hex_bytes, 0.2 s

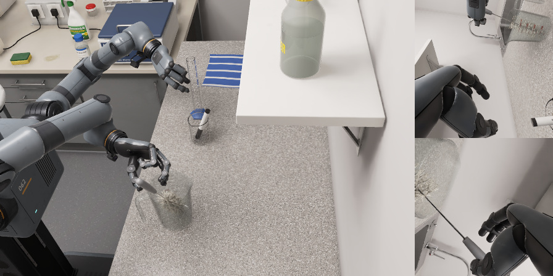R -223 811 678, 24 23 -94, 97 -10 23, 41, tips 16 18 123, 26 76 125, 6 76 124, -13 40 66. L -148 812 1074, 74 66 -10, -11 26 96, 23, tips 17 -20 124, 26 -73 125, 6 -44 75, -13 -41 66. Camera 1059, -7 70 71, 100 10 0

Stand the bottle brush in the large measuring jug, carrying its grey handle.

7EE8067DC80080080081580D7B08007FB8357F3800842801800800800800800800800800800C3A800800800800800800800800800800800800
